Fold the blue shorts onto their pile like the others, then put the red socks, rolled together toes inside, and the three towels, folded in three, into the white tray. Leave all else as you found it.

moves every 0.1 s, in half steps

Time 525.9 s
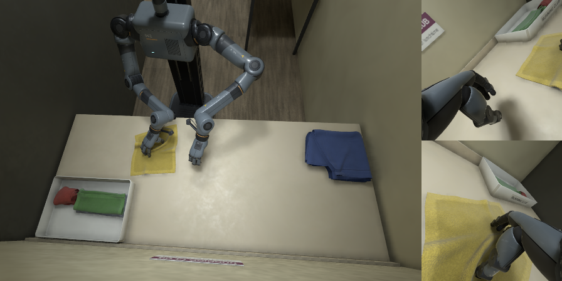C567 R413795364499600499429498429095t517493622i529604624m506605624r482605621e382762457 L475773343498600497536504593036t517480624i526427625m506427625r485426621e548713432

hold
Ri500499500
Ri500498500
Ri500497501
Ri500496501
Ri500495501m500500501
Ri499495501
Rt500505502i499493502m500494501r500494500
R499498501t500503501m500496500r500497500 L496500498
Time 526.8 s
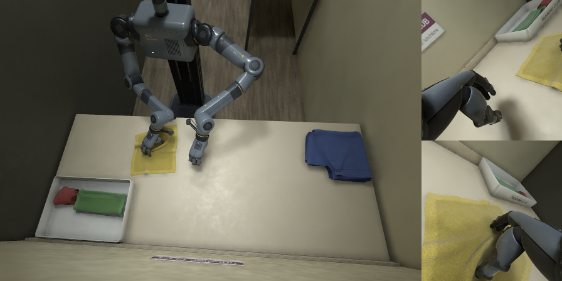C567 R413794364499600499429498430091t517494623i528598625m506604625r482604621e382762457 L475773343498600497536504593036t517480624i526427625m506427625r485426621e548713432

R499484501t500504502m500498500r500500499 L492500497
R496468501503492497500t499502501i500499500m500496500r500497500e483494491 L479504492500496500500
R490454504503480497500t499503501i501505499m500499500r501494500e458490489 L464508490501492499500
R483458508501474499500t500513501i501500500m500497500e441490494 L450512486501488499500
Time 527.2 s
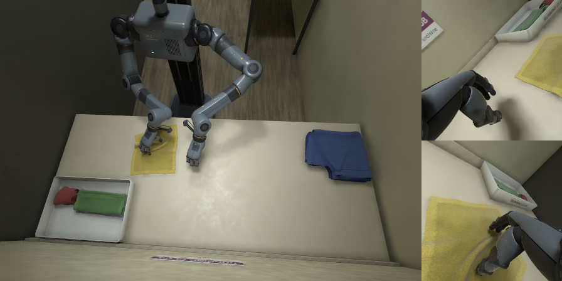C567 R412788364500600500434500425084t517498624i528595626m506600625r483599621e377761455 L470774342499600497534503594036t517480624i526427625m506427625r485426621e545716429

R477472513501470499500t500500499i500502499m500498500r500498500e442494504 L446514484501488499500
R475484514501470499500t500499499i500495499m500492500r500495500e448500517 L447516486500488500500
R475494517501470499500t500499499i499493499m500489500r501494500 L451512488499490499500
R475498520501468499500t500508500i499492499m500489500r501489500 L454512491500492500500
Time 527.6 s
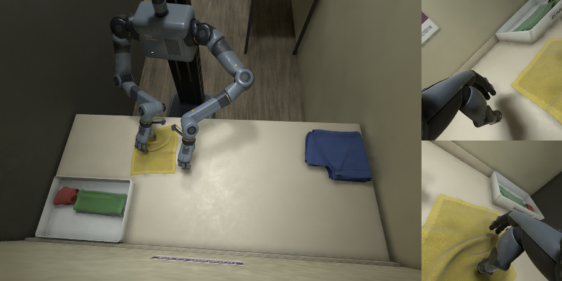C567 R407784367500600501453501412074t517501624i528591625m506592625r483593621e365761459 L459777339500600498525502597036t517480624i526427625m506427625r485426621e535722422

R473500521500468500500t500504500i500501500m500499500r500495500 L455510489500492500500
R470500524500468500500t500513500i500496500m500498500r500495500 L455510489500490500500
R469500525503468500500t500500499i500497500m500496500 L455510489500490500500
R469500525503468500500t500504500i499490500m500490500r501492500 L458510489500492500500
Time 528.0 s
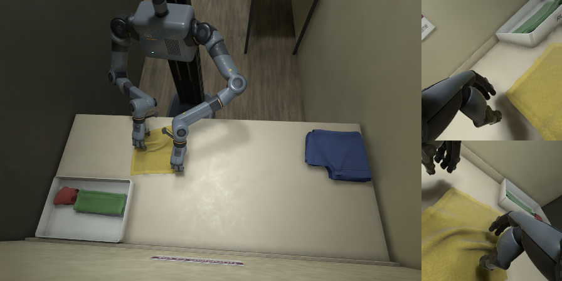C567 R400784372500600502476502403059t517511624i527586625m506587625r484586621e355761466 L449779336500600499518501598036t517480624i526427625m506427625r485426621e526726417

R472500525500470500500t500503500i499490500m500488500r501494500 L462512491500492500500
R473500524500470500500t500510500i499489500m500489500r501490500 L464512492500492500500
R473498524501468499500t500510500i500495500m500494500r501494500 L464514492500492500500
R475508523501468499500t500510500i499494500m500494500r500495500 L468522491499492499500e464508487
